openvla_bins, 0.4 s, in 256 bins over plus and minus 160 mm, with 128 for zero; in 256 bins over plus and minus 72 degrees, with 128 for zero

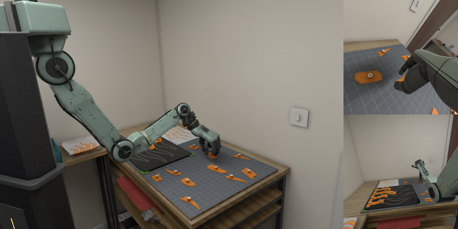R 198 192 1215, 14 91 39, 89 6 -45, 14, tips 20 33 149, 20 80 150, 8 52 89, -13 48 79. Base. Camera 628, -7 -95 -29

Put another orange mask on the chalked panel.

195 139 80 132 159 135 30 128 128 128 128 128 128 128 128 128 128 128 128 128 128 128
